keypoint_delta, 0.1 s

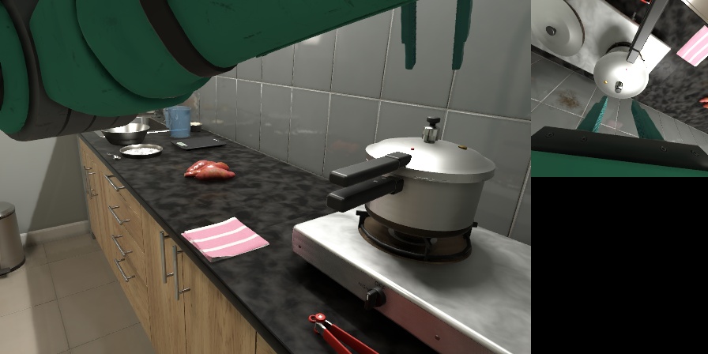R 264 -3 590, 30 88 37, -83 4 56, 56. Camera 1256, 1 32 95, 100 -4 0

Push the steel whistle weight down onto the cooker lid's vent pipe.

R499498499500501500500501500
